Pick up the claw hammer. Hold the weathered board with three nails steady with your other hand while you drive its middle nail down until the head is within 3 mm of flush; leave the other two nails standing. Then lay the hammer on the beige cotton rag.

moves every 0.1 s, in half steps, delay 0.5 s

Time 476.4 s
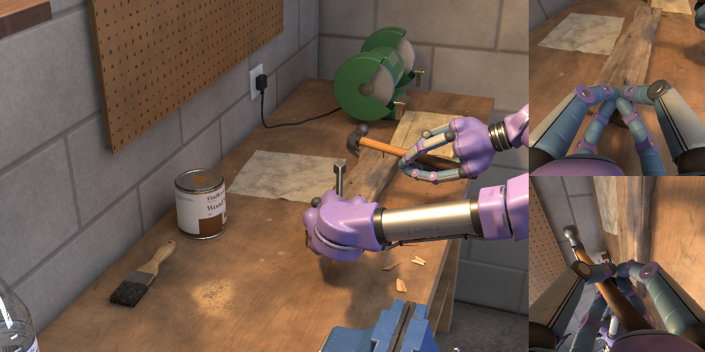C527 R574664589415544529500555417006t500486680i512499679m500511679r484507680 L532680558506546589573438527009t500518678i512503678m503489674r494503673

R456488537496510493500i498501499m500497499r506493497 L495462453t500501500i504499500r482498502
R450486543496510493500 L499456448m501499500r491500501
R450486543494512492500t500503498i498501499m500498499 L504454445499492504500t500499500m501506500r504501500
R450488543494512492500i499501499r506493497 L507458442494488505500m501507500r509501500
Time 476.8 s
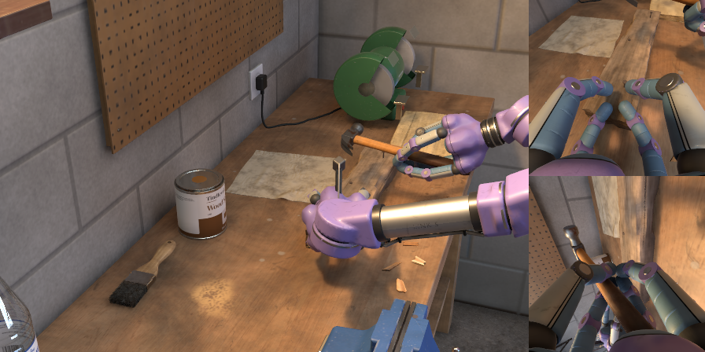C527 R571663592416546529500554416005t500486680i511499679m500511679r484507680 L532678558507546589573437527034t500531678i524502678m501477675r484501674

R450488543496512493500 L509450428492484506500t500499500r509501499
R450490543496512493500r505493498 L509432400488482505500i500499500m500503500
R448494543496510493500i498501499m500497498r506493497 L509418371486478506500r503501500
R447500545497510495500t500505498i497501499m500496498r507493497 L508404346482476505500
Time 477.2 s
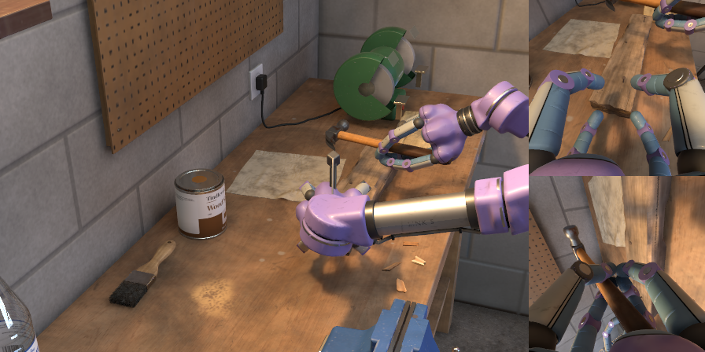C527 R562662600422553533498550413005t500486680i511499679m500511679r484507681 L530670549512545589573435523071t500542678i540501679m499452679r449497679

R447504545497512497500i496501499 L510390319477472506500t500499500
R446508542499512498500i496501498r508493496 L509376292473470507500m501501500r501501500
R444512542498512499500t500504498i497501498r507493497 L510362267471466506500
R444516542498512499500i498501499 L510346240467464507500
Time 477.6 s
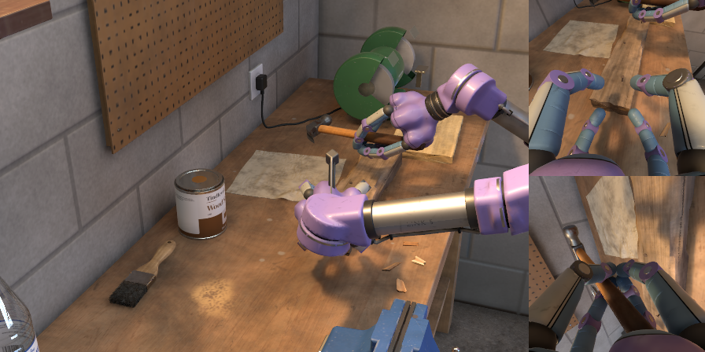C527 R551660609430561536494545411006t500486680i512499679m500511679r484507681 L530670548513545589573435522063t500541678i540501679m499458679r458499679

R445516544498512499500m500497498r506493497 L512332214463462506500
R446518542500510500500t500503498m500498499 L511318188458458506500
R446518542500510500500i498501499 L513302162455456505500
R449522539498510499500i499501499 L512288134452452507500
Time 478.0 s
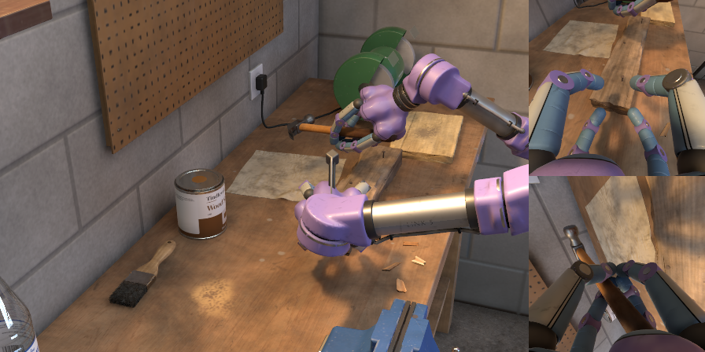C527 R540662618436567538490542410005t500486680i511499679m500511679r484507681 L530670548513545589573435522061t500540678i540500679m499459679r459499679

R453524532498510499500r505493498 L517302161454446514500
R461534532498510499500i498501499m500497499r506493498 L540336211458446517500
R467540526498508499500t500505498i497501499m500496498r507493497 L533352255
R473544519498508499500i496501498
